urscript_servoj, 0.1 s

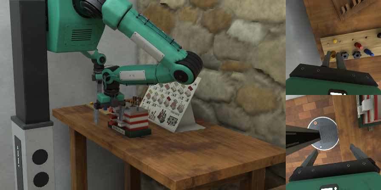R joints 48 32 -116 130 -153 72 22, 198 -64 946, -1 18 -98, 100 0 -1, 110. L joints 52 65 -91 61 94 -50 -25, 507 656 902, 1 0 -100, -33 -94 0, 20. Torso joints 898. Base. Camera -638 -1700 1457, 51 83 -21, 85 -53 0
servoj([0.8314, 0.5610, -2.0311, 2.2704, -2.6722, 1.2631, 0.3840]) # right
rq_move(1) # right
servoj([0.9128, 1.1402, -1.5960, 1.0626, 1.6431, -0.8801, -0.4373]) # left
rq_move(208) # left
set_torso([0.898])
set_base([0.000, 0.000, 0.0000])

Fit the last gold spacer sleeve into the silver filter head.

servoj([0.8325, 0.5615, -2.0305, 2.2715, -2.6710, 1.2636, 0.3837]) # right
rq_move(0) # right
servoj([0.9794, 1.1972, -1.6581, 1.2781, 1.5462, -0.8891, -0.2135]) # left
rq_move(254) # left
